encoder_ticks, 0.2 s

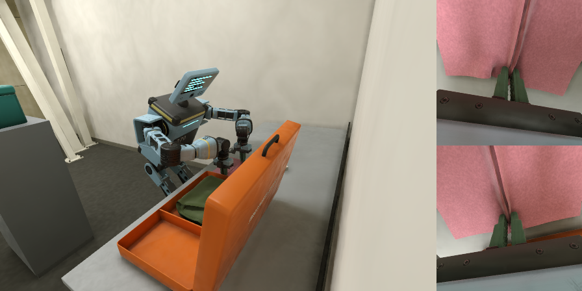R joints 117 33 -96 106 -96 82 -12, 480 -122 16, 0 1 -100, 100 -7 0, 8. L joints 110 30 -88 102 81 -88 -23, 495 107 16, 0 -1 -100, -100 7 0, 6. Torso joints 358. Base. Camera 1055 -1061 678, -50 78 -39, 86 51 -7
3375,2422,951,3258,961,2985,1911,8,3303,2386,1046,3203,2970,1043,1792,6,358,0,0,2048

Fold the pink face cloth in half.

3381,2424,955,3261,968,2993,1912,7,3309,2388,1051,3207,2977,1035,1794,5,358,0,0,2048
